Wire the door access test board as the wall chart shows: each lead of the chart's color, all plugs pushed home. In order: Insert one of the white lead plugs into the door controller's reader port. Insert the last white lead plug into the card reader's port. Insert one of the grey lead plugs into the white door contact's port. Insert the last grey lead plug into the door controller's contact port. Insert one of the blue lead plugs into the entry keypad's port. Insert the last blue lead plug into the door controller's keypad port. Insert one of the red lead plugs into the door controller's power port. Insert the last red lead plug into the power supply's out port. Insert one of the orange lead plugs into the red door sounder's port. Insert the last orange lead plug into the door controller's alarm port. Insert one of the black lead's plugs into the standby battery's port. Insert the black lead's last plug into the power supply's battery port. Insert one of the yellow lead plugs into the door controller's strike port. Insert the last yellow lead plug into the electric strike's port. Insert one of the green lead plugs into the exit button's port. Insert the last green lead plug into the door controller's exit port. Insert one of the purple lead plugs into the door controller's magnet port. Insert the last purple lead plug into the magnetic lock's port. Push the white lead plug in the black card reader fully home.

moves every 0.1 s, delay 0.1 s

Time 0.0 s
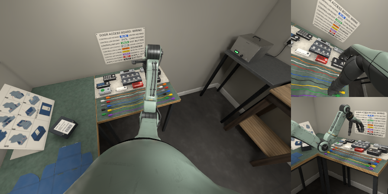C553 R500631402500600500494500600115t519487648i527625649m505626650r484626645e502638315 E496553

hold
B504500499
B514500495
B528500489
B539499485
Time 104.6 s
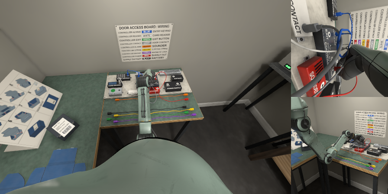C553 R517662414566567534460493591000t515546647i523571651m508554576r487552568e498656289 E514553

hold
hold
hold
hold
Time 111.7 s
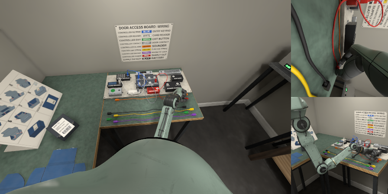C553 R576677377582557507490502599000t519544648i521571650m508552582r487549573e508664266 E514553

Rm500500496r500501497
R501502499
R501496499t503517494m500500497r500501497
R501490499m500501498r500501498
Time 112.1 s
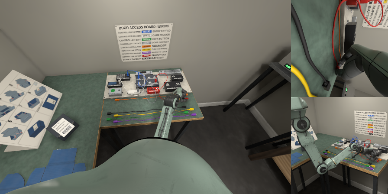C553 R576676377582557506490503599000t519544648i521571650m508553578r487550570e508664266 E514553

R500486500t503515495i503484494m500501498r500501498
R499487500t502509498i502489497m500501498r500502498
R499492500t502507498i502491497
R500496501i501491497
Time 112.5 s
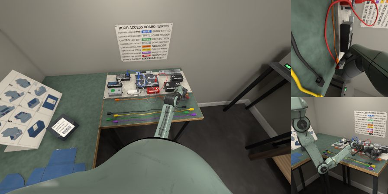C553 R576671377582558506490503599001t519543649i522571650m508554575r487552567e508664268 E514553

hold
Ri501492498
hold
hold
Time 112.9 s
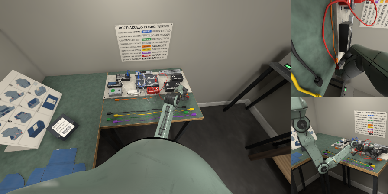C553 R576671377582558506490503599001t520542649i522571650m508554575r487552567e508664268 E514553

R499485500500500501500
R499471501500501503500
R500470502500501509500t501510497i501491497
R499475503499500515500t501512497i501489496
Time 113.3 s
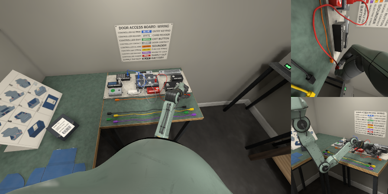C553 R575662377578563506491502600001t520542649i522571650m508554575r487552567e511662273 E514553

R498477506498500518500t502513496i502487495
R495480508498500520500t502515495i502485495
R492484511498501520500t503517494i503484494
R490487513498501519500t503519493i503482493
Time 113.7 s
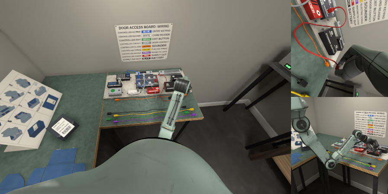C553 R572654380560580505490502599000t519543649i521570650m508554575r487552567e516658283 E514553

R489490515498500519500t503518494
R488492515498500520500
R488493515498501520500
R489494515499501519500
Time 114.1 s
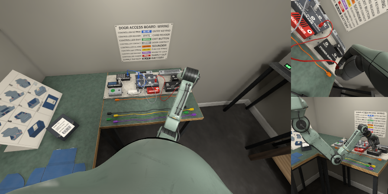C553 R566651386534594502490502599000t519543648i521570650m508554575r487552567e524650294 E514553

R489495515499500519500
R488495515499500519500
R488495515499500519500
R489496516499501519500
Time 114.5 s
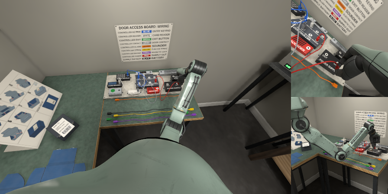C553 R559649394503600499490501599000t519543648i521570650m508554575r487552567e532641303 E514553

R488497516499501519500
R488497515499500519500
R488497515499500519500
R488498515499501519500
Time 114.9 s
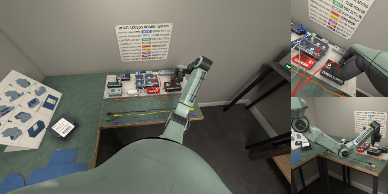C553 R552647401474596497490501600000t519543648i521570650m508554575r487552567e537634308 E514553

R488499515499501519500
R489501515500501518500
R492510512500501517500
R495520507500501514500
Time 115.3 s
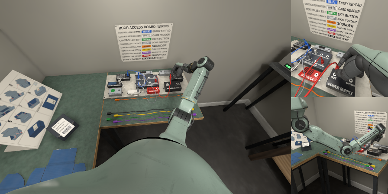C553 R546648407448585495491500600000t519543648i521570650m508554575r487552567e541630310 E514553

R497524504500501508500
R499522501
R499515500
R500507500t503515495i502485495
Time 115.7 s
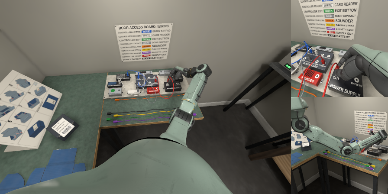C553 R545656408442581495491500600000t519543648i521570650m508554575r487552567e541630309 E514553

R500502500500500500500t503510497i502490497
Rt502508498i501492498
hold
Rt502508498
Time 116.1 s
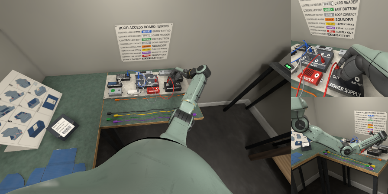C553 R545657408442581495491499600001t520542649i521571650m508554575r487552567e541631309 E514553

hold
hold
R500502500t502513496i502488496m500500501r500500501
R499504499500500499500i502487495
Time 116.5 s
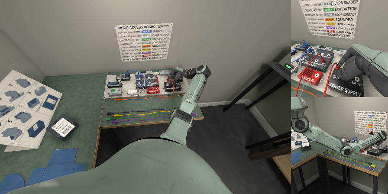C553 R545657408442581496492499600001t520542649i521570650m508554575r487552567e541631309 E514553

R499506499t502514496i502486495
R499506500
R500505500
R500503500
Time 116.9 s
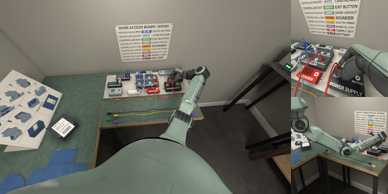C553 R545660408443582496492499600000t520542649i521570650m508554576r487552568e540632309 E514553

R499503500t502516495i502485495
R499504500t502519494i503482494
R499504500t503522492i504479492
R499504500t503524491i504476490
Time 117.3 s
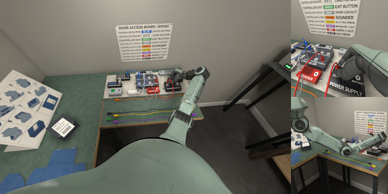C553 R545660408443582496492499600000t520543649i521570650m508554576r487552568e540632309 E514553

R499505500t503527490i504474489
R499507500t503528489i505472488
R498508500
R497508501i498472487
